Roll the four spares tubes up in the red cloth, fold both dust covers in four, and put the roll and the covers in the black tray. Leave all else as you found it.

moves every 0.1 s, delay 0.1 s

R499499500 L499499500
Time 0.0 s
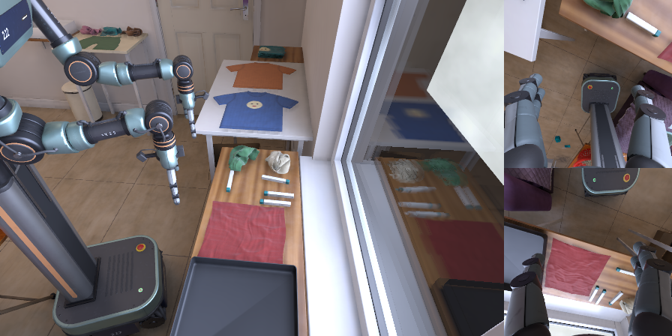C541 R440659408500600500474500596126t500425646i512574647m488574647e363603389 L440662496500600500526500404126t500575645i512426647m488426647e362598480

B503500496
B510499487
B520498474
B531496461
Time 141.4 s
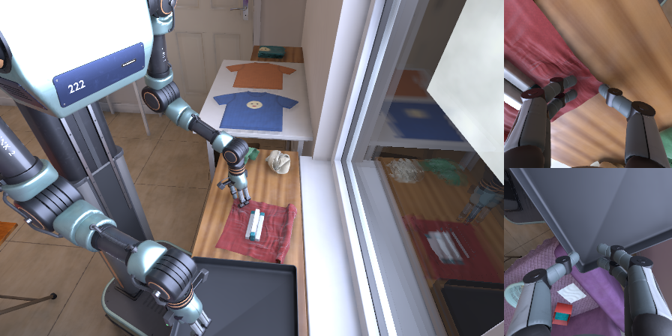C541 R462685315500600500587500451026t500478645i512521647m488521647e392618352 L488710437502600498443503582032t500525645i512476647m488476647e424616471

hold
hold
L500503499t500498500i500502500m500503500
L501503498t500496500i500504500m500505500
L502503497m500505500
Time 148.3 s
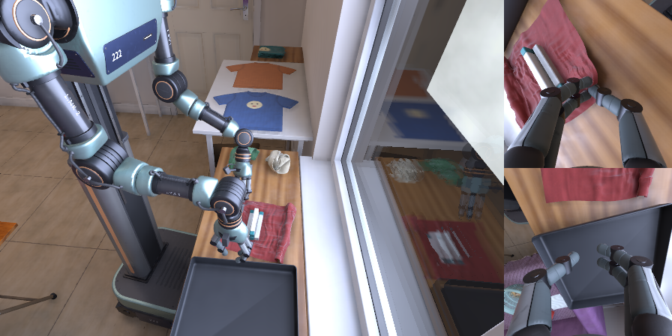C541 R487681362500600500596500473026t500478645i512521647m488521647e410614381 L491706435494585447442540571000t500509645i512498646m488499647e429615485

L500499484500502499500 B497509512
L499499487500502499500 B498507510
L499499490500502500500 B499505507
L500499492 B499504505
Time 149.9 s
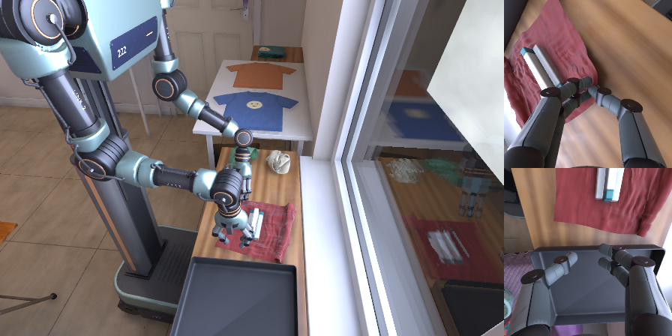C541 R486686375505600506600495499031t500475645i512523647m488523647e406615387 L490706435495585447442541571000t500509645i512498646m488499647e429614485

R491515514503485497500
R490515514503485498500
R490515514503486499500
R490515514503487499500
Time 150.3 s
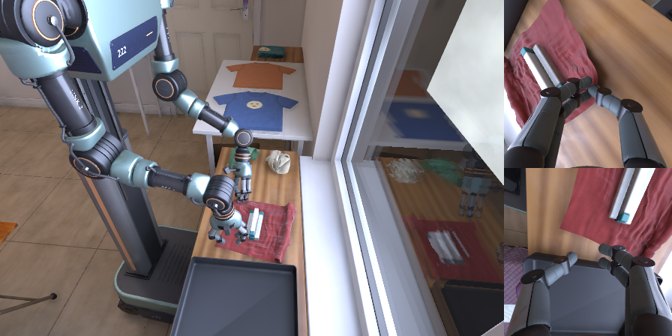C541 R482694382506599513597491523031t500475645i512523647m488523647e403615389 L491706435495585447442541571000t500509645i512498646m488499647e429614485

R489517514503488500500
R490517513502488501500
R490517513502489502500
R490516512502490503500
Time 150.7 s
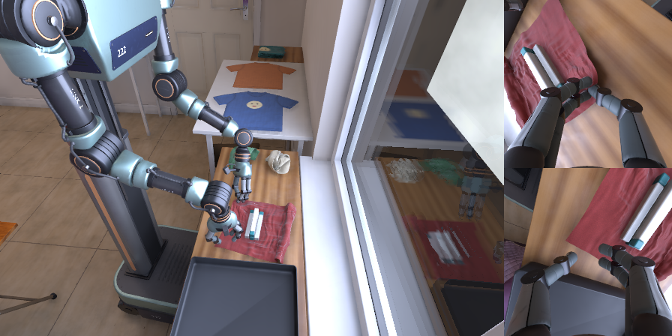C541 R479701387503599517592491538031t500475645i512523647m488523647e404615390 L490706435495585447442541571000t500509645i512498646m488499647e429614485

R492513510502492503500
R495509507501494502500
R497505504
hold
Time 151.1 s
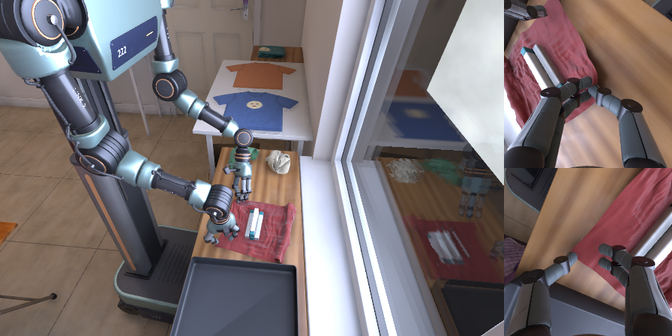C541 R476706390498598518589493546031t500475645i512523647m488523647e406614391 L491706435495585447442541571000t500509645i512498646m488499647e429614485

hold
R498500500499500500500
R498502501
R499504501498500500500
R499505501497500499500
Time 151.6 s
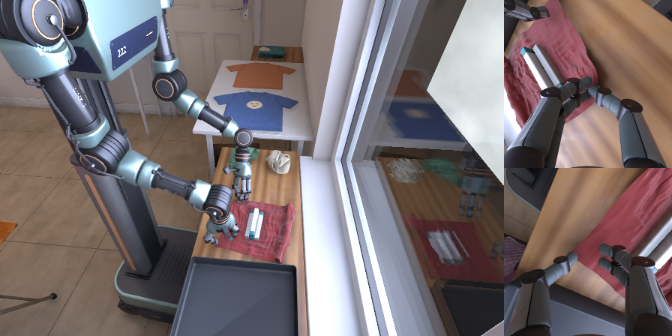C541 R476707390498599517589494546031t500475645i512523647m488523647e407614392 L490706435495585447442541571000t500509645i512498646m488499647e429614485

R499506501497500499500
R498506501497500499500
R499504501497500499500
R498503501
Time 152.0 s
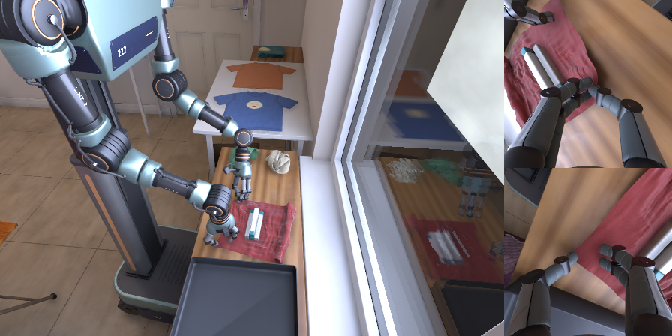C541 R476710391499599513588495546031t500475645i512523647m488523647e407614393 L491706435495585447442541571000t500509645i512498646m488499647e429614485

hold
hold
R501501501t500503500i500496500m500496500
R502501502t500504500i500495500m500495500
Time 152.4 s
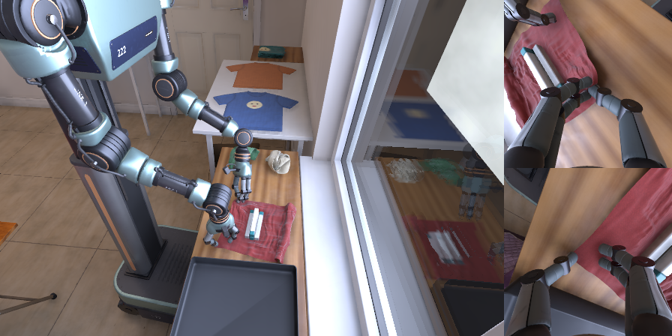C541 R476710391499599511588496546030t500476645i512523647m488523647e407614394 L490706435495585447442541571000t500509645i512498646m488499647e429614485

R503501503500500499500i500495500m500495500
R503501503t500504500i500495500m500495500
R503501502t500504500i500495500m500495500
R503501502i500495500m500495500
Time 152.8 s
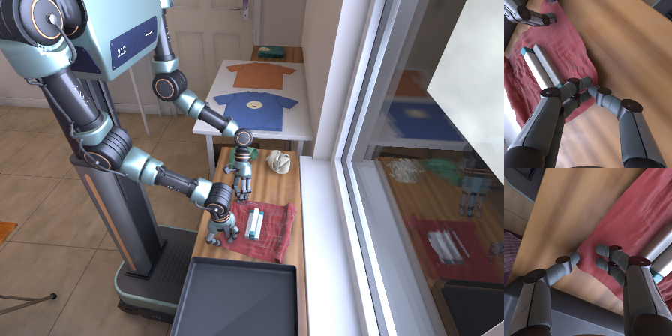C541 R477710391499599511588496547020t500479645i512517647m488517647e408614394 L490706435495585447442541571000t500509645i512498646m488499647e429614485

R503501502t500504500i500495500m500495500
R502501502t500504500i500495500m500495500
R501501502i500495500m500495500
R500501501t500504500i500495500m500495500
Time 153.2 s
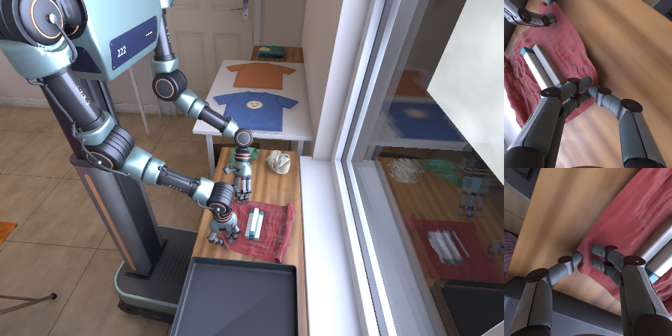C541 R478710392499599511588496547012t500483645i512512647m488512646e409614394 L491706435495585447442541571000t500509645i512498646m488499647e429614485

Rt500504500i500495500m500496500
Rt500504500i500495500m500496500
Rt500504501i500495500m500496501
Rt500504501i500494500m500496501
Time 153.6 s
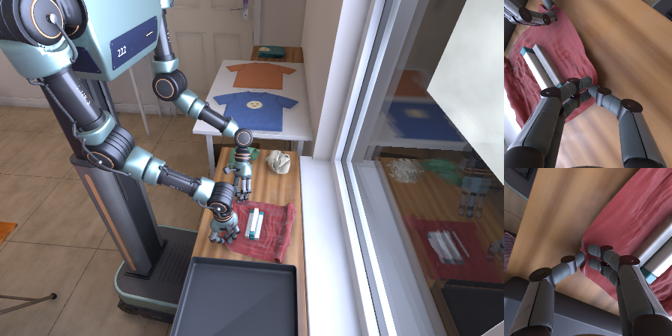C541 R479710392500599511588495547003t500487645i512506647m488507646e409614394 L490706435495585447442541571000t500509645i512498646m488499647e429614485

Rt500504500i500494500m500495500
Rt500506500m500494500
Rt500506500
Ri500498499
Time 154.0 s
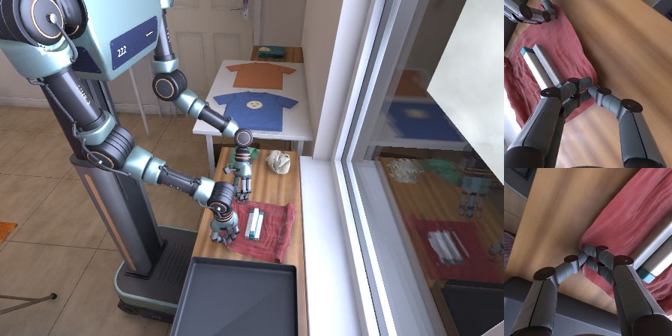C541 R479709392500599511588495547000t500490646i512502648m488503647e409614394 L490706435495585447442541571000t500509645i512498646m488499647e429614485

Rt500507497i500494497m500494498
R498502499t500515492i500488494m500487494
R499500498t500522487i500482490m500481490 L500499500
R501498496501500499500t500524487i500481490m500480490 L500498500
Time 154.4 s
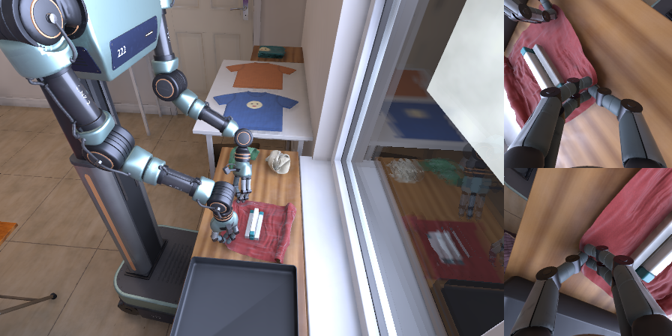C541 R479709392500599511588495547000t500492646i512502647m488503648e409614394 L491706435495585447442541571000t500509645i512498646m488499647e429614485

R503494494t500523487 L500497500
R505490493501500499500 L500496500
R506489494501500499500 L500496500
R507490495 L501495500
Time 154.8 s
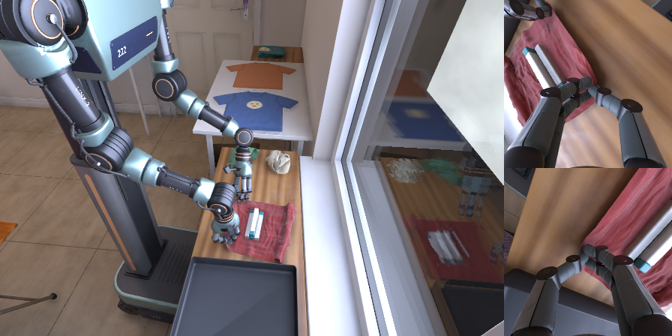C541 R481706389501599513588493546000t500492646i512502647m488502648e409614392 L491705434495585447442541571000t500509645i512498646m488499647e429614485

R507490495501500500500 L503494500
R507490496t500522488m500482490 L503494500
R508489497500500501500t500517491i500486493m500486492 L504492500500500501500
R508488497500500502500t500519490i500485492m500484492 L506490500500500502500
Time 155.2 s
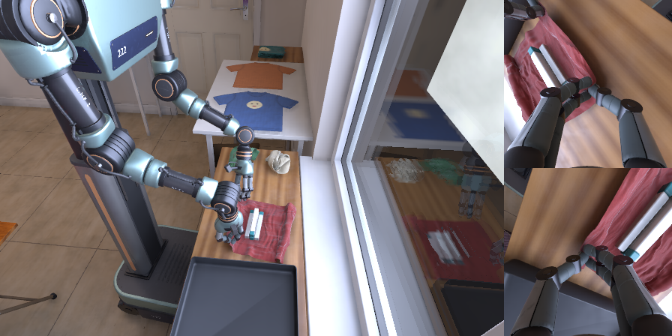C541 R484702388501599514588493546000t500492646i512502647m488502648e411614391 L492702434494585447442540571000t500509645i512498646m488499647e429614485

R508488498500500503500t500521488i500483491m500482490 L509489500500500502500
R508490498500500503500t500523487i500482490m500481490 L509489500500501503500
R509492499500500504500 L510490500500502504500
R510494498500500504500 L511493499501501504500
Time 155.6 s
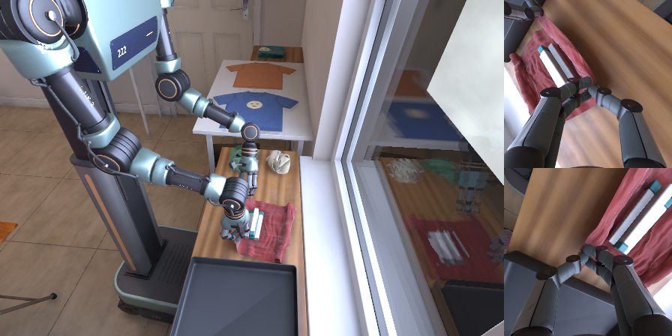C541 R489698387495599514589498546000t500492646i512502647m488502648e416613390 L497698433489584448441537572000t500509645i512498646m488499647e434614485

R512497498500499504500 L512496499502501504500
R512499497500499504500 L512498499502502504500
R512499497500500504500 L513499499502501503500
R512499497500500503500 L513499499502501503500
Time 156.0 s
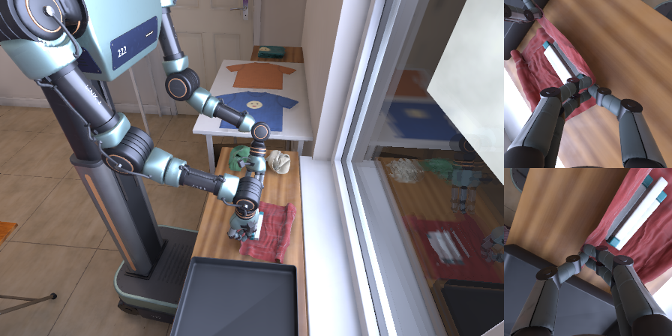C541 R494697386490598515588502547000t500492646i512502647m488502648e426611388 L502697432485585450440532573000t500509645i512498646m488499647e443612483

R512500498500500503500 L512500499502501503500
R512501498500500503500 L511501499503501502500
R511504498500500503500 L511504500503501502500
R510507498 L510507499502501502500
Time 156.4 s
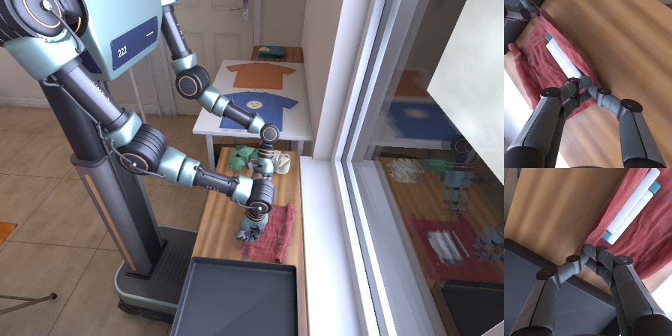C541 R499698385485598515588506547000t500492646i512502647m488502648e436607385 L507698431481586453440527575000t500509645i512498646m488499647e453609481

R509508498500499501500 L510508499502501501500
R507509498 L508508500502501501500
R506510498500500500500 L506509500502500500500
R504510498 L505509500502500499500
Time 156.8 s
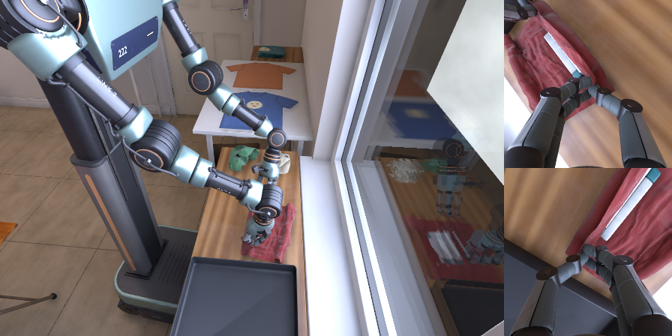C541 R503703385484597515588507547000t500492646i512502647m488502648e446602382 L511703431479587456440524576000t500509645i512498646m488499647e464603479

R502507499 L503508500502500499500
R501505499 L501505502
L499501502501500500500
hold
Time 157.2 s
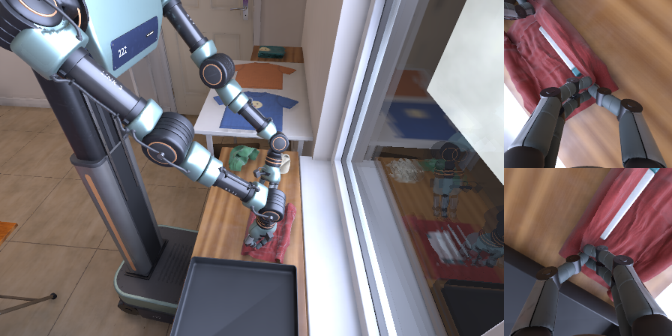C541 R505705385484597516588507547000t500492646i512502647m488502648e453596380 L513705430479588458440523577000t500509645i512498646m488499647e473597477

hold
hold
hold
hold
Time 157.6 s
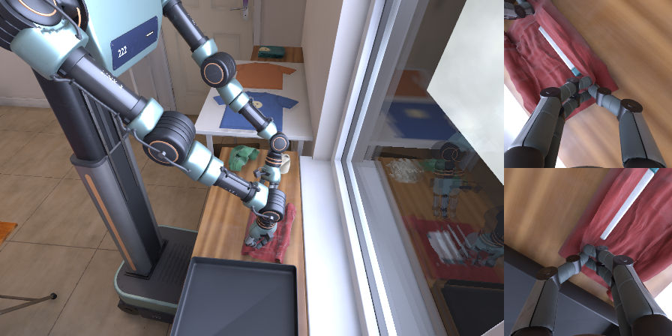C541 R504705385484597516588507547000t500492646i512502647m488502648e453596380 L512705430479588458440523577000t500509645i512498646m488499647e473597477

R497499498499504499500 L499499502501497501500
R496498498499508499500 L498498502501493502500
R495497499498512499500 L496496503501489503500
R495495499497515499500 L495495503501485504500
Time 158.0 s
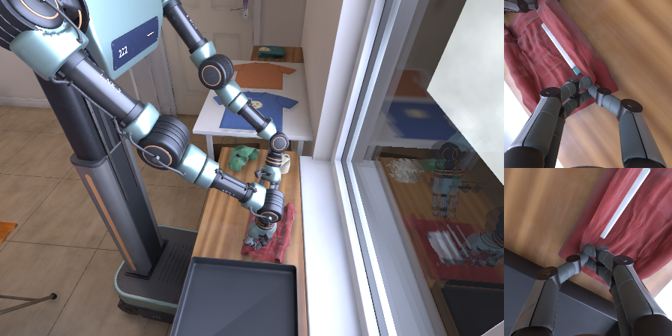C541 R504705384486598516593507537000t500492646i512502647m488502648e447601381 L512705430481588457432520571000t500509645i512498646m488499647e467601478

R495496500497517499500 L496495503501484504500
R496496500498518500500 L497495502501484505500
R498496500498518500500 L498496501501484505500
R498497500497517500500t500517491i500486493m500486492 L499496501501484505500
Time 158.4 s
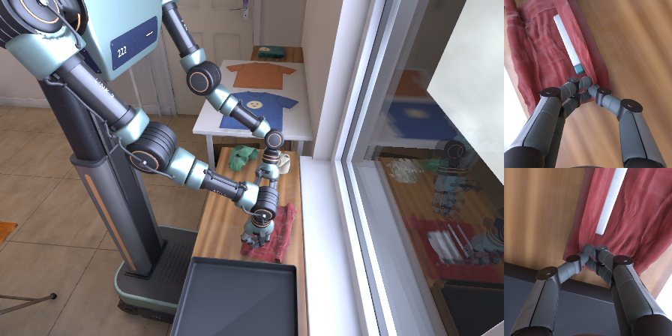C541 R503703384491598515599507512000t500492646i512502647m488502648e440606383 L512703431485588454416513553000t500509645i512498646m488499647e459606480

R498497501497517500500t500511495i500491496m500490495 L497497500501484506500m500517491
R498497501498517500500 L497497500501484506500
R498498500498517501500 L498497500502484506500
R498498500498517501500 L498498500502485507500
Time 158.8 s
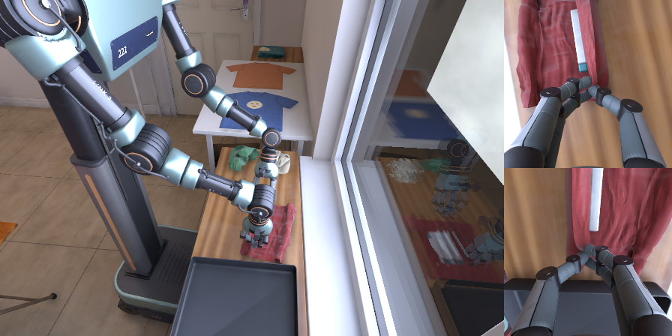C541 R503702384494599514599508486000t500492646i512502647m488502648e436607384 L511702431489588454405504531000t500509645i512498646m488499647e454608481

R499498500498517502500 L499498500502485507500
R500499501498517502500 L500499500502485507500
R500499501498517502500 L499499500503485507500
R499499501498517502500 L499499500503485508500
